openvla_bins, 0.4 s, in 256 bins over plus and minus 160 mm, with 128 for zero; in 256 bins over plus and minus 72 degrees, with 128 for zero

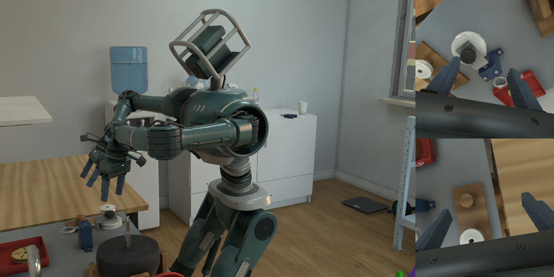R -457 153 1605, -49 87 -5, -46 -21 87, 104. L -313 182 1389, -17 96 23, -39 15 -91, 70. Base. Camera 679, 1 -97 -23

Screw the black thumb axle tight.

128 128 128 128 128 128 241 144 109 90 131 124 144 162 128 128 128
